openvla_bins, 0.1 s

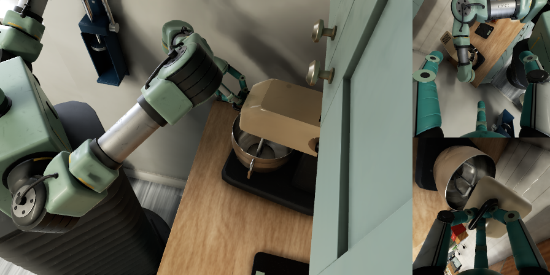R 97 -105 892, 72 63 30, 54 -25 -80, 0, tips 0 -13 143, 8 2 142, -1 0 144. L -240 -326 637, 54 77 34, -67 64 -38, 142, tips 0 82 147, 71 -41 147, -71 -41 147. Camera 971, -3 -56 -82

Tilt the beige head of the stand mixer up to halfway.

131 123 119 130 126 129 23 128 128 128 127 127 128 128 128 128 128 128 128 128 128 128 255 128 128 128 128 128 128 128 128 128
